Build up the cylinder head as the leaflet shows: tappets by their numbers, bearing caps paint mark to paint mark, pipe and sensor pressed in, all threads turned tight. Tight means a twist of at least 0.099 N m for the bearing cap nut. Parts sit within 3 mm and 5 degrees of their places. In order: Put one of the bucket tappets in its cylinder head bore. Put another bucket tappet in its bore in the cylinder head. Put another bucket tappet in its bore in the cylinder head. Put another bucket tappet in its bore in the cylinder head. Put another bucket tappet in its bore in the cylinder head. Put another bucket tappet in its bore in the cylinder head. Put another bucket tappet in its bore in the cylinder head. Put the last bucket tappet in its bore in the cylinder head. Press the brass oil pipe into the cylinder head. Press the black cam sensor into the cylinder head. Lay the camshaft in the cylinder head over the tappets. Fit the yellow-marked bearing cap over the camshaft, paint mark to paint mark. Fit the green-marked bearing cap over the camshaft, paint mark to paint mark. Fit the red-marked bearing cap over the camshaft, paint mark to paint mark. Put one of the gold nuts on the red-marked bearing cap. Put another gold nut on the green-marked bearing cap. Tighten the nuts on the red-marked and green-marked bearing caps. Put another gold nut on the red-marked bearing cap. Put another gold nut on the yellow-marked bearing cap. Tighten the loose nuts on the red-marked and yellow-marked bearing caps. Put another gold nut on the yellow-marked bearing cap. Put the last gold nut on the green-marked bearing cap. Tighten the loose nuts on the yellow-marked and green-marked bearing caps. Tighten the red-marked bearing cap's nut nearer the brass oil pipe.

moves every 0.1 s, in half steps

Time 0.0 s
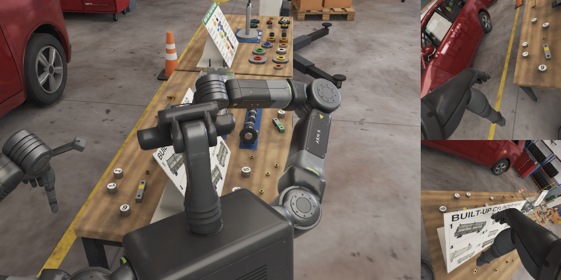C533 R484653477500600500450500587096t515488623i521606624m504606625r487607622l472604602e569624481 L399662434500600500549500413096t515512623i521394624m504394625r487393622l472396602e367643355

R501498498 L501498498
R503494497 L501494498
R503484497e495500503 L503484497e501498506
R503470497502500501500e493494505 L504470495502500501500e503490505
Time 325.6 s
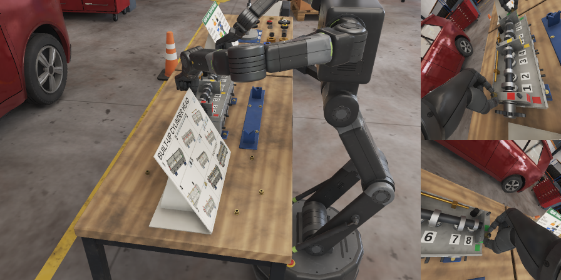C533 R513671674501600500414500552008t516530625i516562625m507543566r490542559l478540553e590596714 L480671581500600499532499405005t517468623i516440625m507455563r490457556l478458551e524600493

R501496498499444502500m500500503r500500503l500500502 L503496500501442498500e498454509
R503498500499444502500m500500502r500500502l500500502 L503498500501442498500
R500498500500444500500r500500502 L501498498500442500500
R501500498500444500500m499500502l501500502 L501500496500442500500e494506513
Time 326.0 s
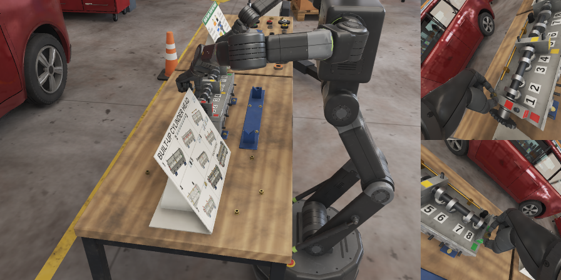C533 R513671675501600500400501507008t515530625i515563625m507543571r490541564l478539557e598596716 L481671582500600500572500430005t517467624i516440625m507455563r490457556l478458551e523594495

R503496497499444502500m499500502r500500502 L501496496500442500500i501502499
R503496497499442502500m500500502r500499501l500500502 L501496496500442500500
R501496498502442501500m500500502r500499501 L501498498500442500500
R500498500502444501500l500500501 L501498498500444500500i500503499e488506537
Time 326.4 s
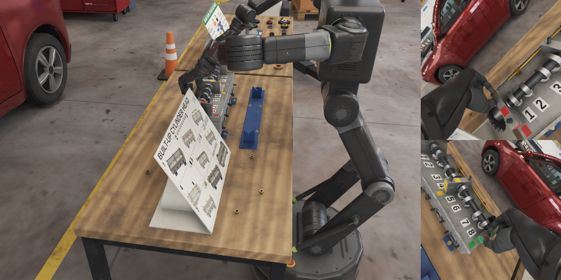C533 R513671674500600500406500465008t515530625i515563625m506543573r490540566l478539559e600595717 L480671581500600500594500466004t517467624i516440624m507455563r490457556l478458551e522597499

R500498497500444500500 L503498497500444500500
R501496496500442500500e487528500 L503498497499444502500
R501496496500440500500 L503498497499440502500
R504498498500428500500 L503500497500428500500e485508563
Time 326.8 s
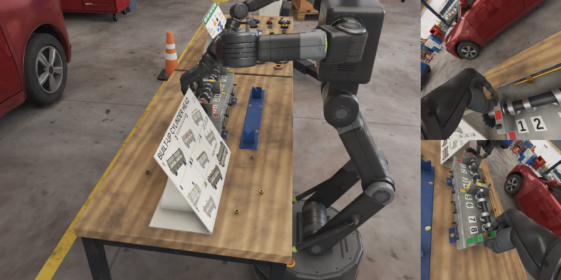C533 R513671674501600500429501430008t515530625i515563625m506543574r490540566l479539560e598599716 L480671581499600500600501508005t517468624i516441624m507455563r490457556l478458551e519598508

R503496497500414500500e456544485 L503500497501414498500
R502498494500402500500 L504498498500404500500i500503500
R504500495500396500500 L503496500498398499500
R501498496500396500500 L504500498498396499500
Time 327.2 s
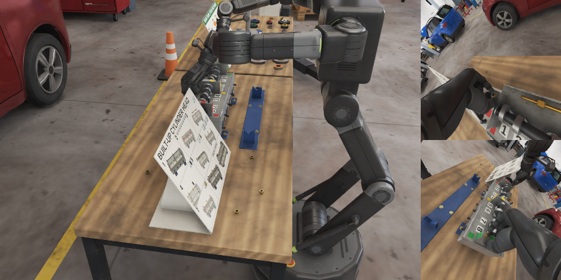C533 R513671674500600500490500401008t515530625i516563625m506543574r490540566l479539560e585606712 L480671581500600500572500570004t517468624i516441625m507455563r490457556l478458551e517602524

R501496496500394500500e412504453 L504500498500396500500i500502499e504530578
R504496495502404501500 L505500497500408500500e505512571
R503496497503424500500 L506498499500424500500e506498559
R503498500503452500500e457488470 L504496498500452500500
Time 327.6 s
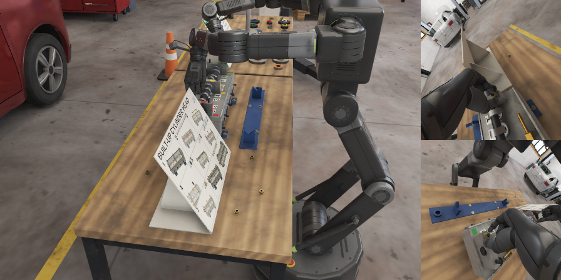C533 R513671674500600499555499416008t515530625i515563625m506543574r490540566l479539560e570607703 L481671581500600500512500599005t517468624i516441624m507455563r490457556l478458551e518605538

hold
R503496500 L501496498
L501498498500500500500
hold
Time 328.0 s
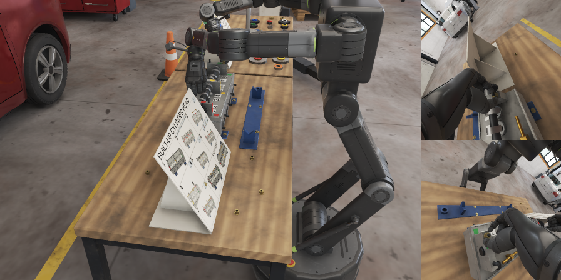C533 R513671674500600499562500421008t515530625i516563625m506543574r490540566l479539560e568605702 L481671581500600500503500600004t517468624i516441624m507455563r490457556l478458551e518605540

Rt500503499 Lt498501501i499498501m500501506r500502505l501502504
R501498498500490500500t499507499i500496500 L501498498500486500500t498497501i499496501m500501511r500502510l501503509
R503498497500480500500 L503498497500464500500e504496527
R501498496500482500500t500504500i501496500 L504500498500466500500t499495500
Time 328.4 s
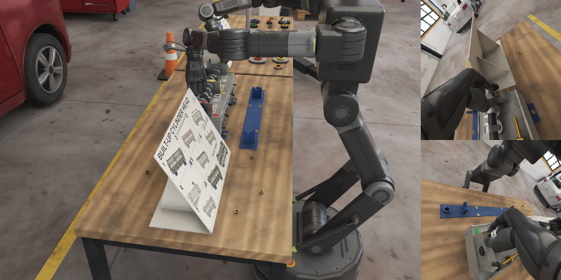C533 R513671674500600500565500424004t515533624i516561625m506543574r490540566l479539560e567605701 L481671581500600500496500600005t516467625i515438625m507457571r490460563l479461557e518605543

Rt500498500i500495500 Lt500497499i500502500r500500501
Rt500502499i500498499 L503498497t501491497i502509498m500500499r500500499l500500499
R503498497502502501500t500509497i501492497m500500499r500500499l500500499 Lt501486494i502515495m500500497r500500497l501500497
R501498498502504501500t501516495i502487495m500500497r500500497l501500497 L501496496502504501500t502483494i503515495
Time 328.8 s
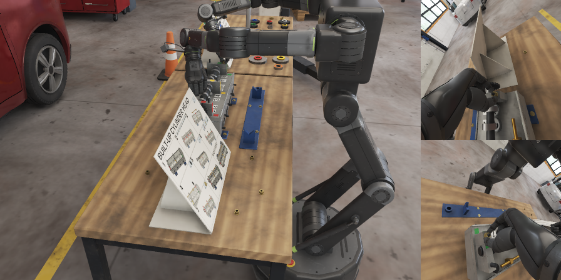C533 R513671674500600500569500428002t515534624i516558625m506543574r490540566l478539559e566606700 L481671582500600500484500599001t515464624i516441625m507456572r490459565l479461558e519605544

R501496498500506500500t502518494i503485494 L501496496500506500500i502514495m500500497r500500497l501499497
R503496497500524500500m500500497r500500497l501501497 L501496496500534500500m500500497r500500497e496484489
R503496497500550500500m500500497r500500497l501500497 L500496497500572500500t502483494m500500497l500500498
R503496497500566500500i502485494m500500497r500500497l500500498 L501496496502594501500m500500497r500500497l500500498
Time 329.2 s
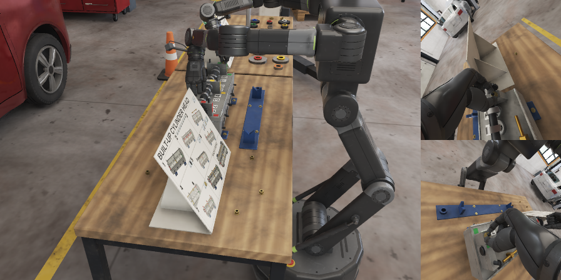C533 R513671674500600500554500416000t514535624i517557625m506543570r490540562l479540556e570606703 L481671581501600500511500599000t515464624i516441625m507456569r490459561l479460555e518602540

R501496498500570500500m500500497r500500497l500500498e550496533 L501496496502602501500
R500496497500570500500 L498496496500600500500m500500497r500499497l500499498
R500496497500570500500t505517494m500500497r500501497l500501498 L498498499500600500500
R501496498499570502500 L498498499500600500500m500500497r500499498l500499498
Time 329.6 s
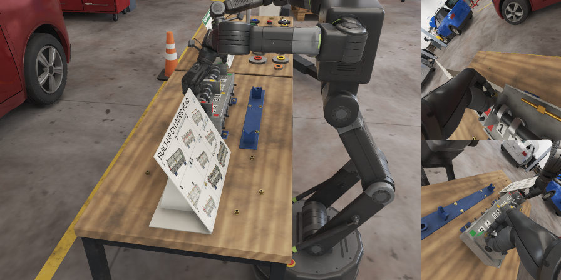C533 R513671674501600500505500400000t514535624i517557625m506543567r490540559l479540553e581605710 L481671581500600499576500565000t515464624i516441625m507456565r490459558l478459553e517596525

R501496498499570502500m500500497l500501498e558490526 L498498499502602501500e508476419
R501496498499570502500m500501498r499501499 L498498499503602500500
R501496498500568500500 L500498500501600498500m500499499r500499499l500499499e516486423
R501496498500568500500 L500498500500600500500
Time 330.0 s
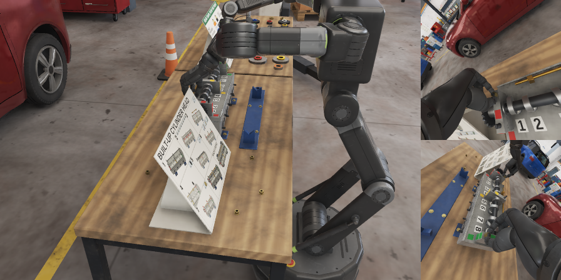C533 R513671674501600500455500411001t514535624i517557625m506544564r490541557l478541551e593603715 L481671581500600499600500496000t515464624i516441625m507455563r490458557l478459551e520592508

R501496498500570500500m500501499r500501499l500501499 L502498501502602501500e520488437
R501496498499562502500 L502498501503590500500
R501496498499550502500 L503498503503570500500
R501496498500542500500 L503498503501560498500
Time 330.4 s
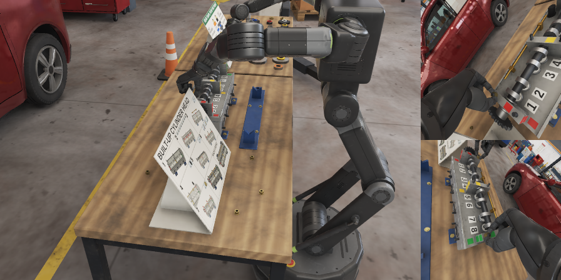C533 R513671674500600500421500439001t514535624i517557625m506545563r490542556l478542551e600601717 L480671581500600499577500437001t515464624i516441625m507455563r490458556l478458551e523589498

R501496498500540500500 L503498503501558498500
R501496498500536500500 L503498503502554501500
R503496497500534500500 L503498503502550501500e501542483
R503496497500534500500e501500498 L503498503501550498500e502572478
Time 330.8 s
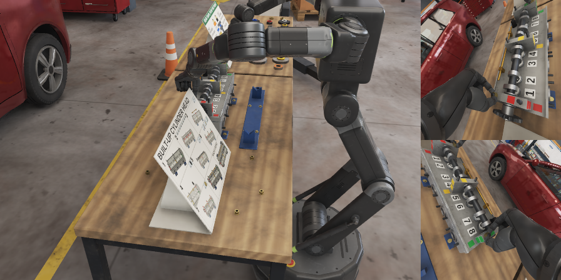C533 R513671674500600500407500463001t514535624i517557625m506545563r490542556l478542551e602601718 L480671581499600499546500411001t514464624i516442625m507455563r490458556l478458551e523591496

R501496498500536500500e501500498 L503498503501552498500e501584486
R501496498501544498500 L506496502500564500500e500592500
R501496498501552498500t506517494i502486495r500501500e488510496 L506496502500576500500e495584522
R501496498500554500500 L506498502501576498500
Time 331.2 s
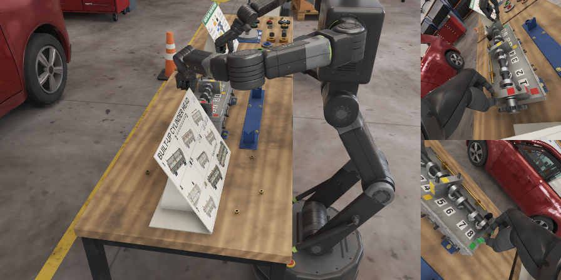C533 R513671674501600500400501493002t514535624i517557625m506545563r490542556l478542551e602601717 L480671581499600499502499400001t515465624i516442625m507455563r490458556l478458551e523608496

R503496500500548500500 L507498501500570497500
R501496498502532501500 L507496501500548497500
R501496498502516501500 L507496501500522497500
hold
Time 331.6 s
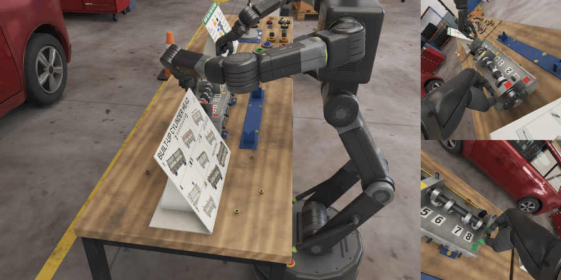C533 R513671675499600500402499518002t515535624i517557625m506545563r490543556l478542551e599603717 L480671582499600500468500405001t516465624i516442625m507455563r490458556l478458551e521613503

hold
R501496498501498498500t504512496i501490496 Lt501487496i501509497
Rt501504499i500497499 Lt500496499i500503499
R503496497500498500500t500499500i500501500 L507496501498498499500t500501500i500499500
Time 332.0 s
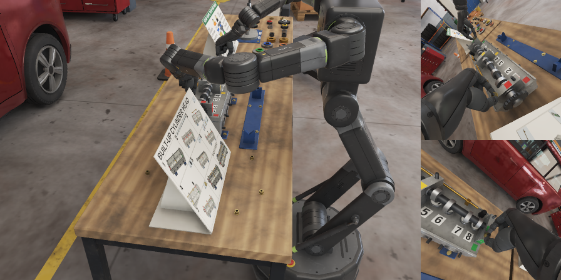C533 R513671675500600500402500517002t515534624i516558625m506545563r490543556l478542551e599603717 L480671582499600500468500405002t516465625i516442625m507455563r490458556l478458551e521613504

R503496497500494500500t500499500i500501500 L506496499500494500500t500501500i500499500
R501496498500480500500t500499500i500502500 L504498498501476498500t501501500i500498500
R501498498500466500500t501498500i500502500 L504498498501460498500t501501499i500497500
R501498498500466500500t501496500i500505500m500500502r500499502l500499501 L504498498500458500500t500503499i499496500
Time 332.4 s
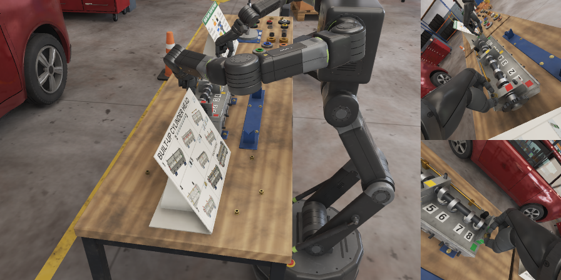C533 R513671674500600500400500503006t515532624i516560625m506545563r490543556l478542551e601603717 L480671582500600500484500401006t516469625i516440625m507455563r490458556l478458551e522612500

R503498500500472500500t500496500i499505500m500498504l500498504 L503498497500466500500i499498500e506482477
R503498500500484500500m500499507r500498506l501498506 L501498498500480500500i500499500
Rt500499500m500500505r500499504l500500504 L501498498t500502500i500499500m500500503r500502503l500500502
Rm500500504l501500502 Li500498500m500501506r500502506l501502505
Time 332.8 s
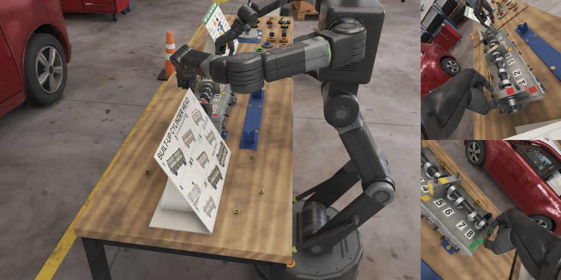C533 R513671674500600500400500490011t515528624i516565625m506544569r490541561l478540556e602603717 L481671582500600500500500400010t516471624i516437625m507455564r490458557l478458551e523610496

Rm500500502r500500502l500500502 Lt499501500m499501504r500500505l501503505
Rm500500502 Lm499501506r500500503l501502505
Rm500500502r500500502l500500502 Lm499501505r500500502l500500503
R503498497m500500502r500500502 L501498496i500500501m500500505r500500502l500500502
